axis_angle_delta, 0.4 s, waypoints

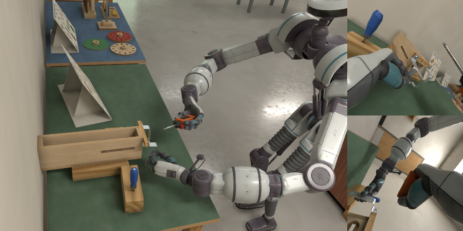R 746 146 1020, 78 62 6, -62 77 13, 36, tips 27 30 154, 30 87 155, 5 85 154. L 858 212 899, 11 -96 -25, -99 -10 -3, 2, tips 22 -47 153, 30 -69 155, 6 -69 154. Base. Camera 1146 1197 1888, -26 -76 -60, -97 23 13

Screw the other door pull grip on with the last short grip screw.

right position: -2.6 0.6 -0.1; rotation: 0.42 0.55 -0.72 17.2; gripper: 2.0; thumb: 0.0 2.8 -0.8; index: -0.1 -1.8 -0.5; middle: 0.0 -0.6 -0.2
left position: 0.0 0.0 0.1; gripper: 0.0; thumb: 0.3 -2.3 -0.9; index: -0.1 1.7 -0.7; middle: 0.1 0.9 -0.4
base: 0.0 0.0 0.0
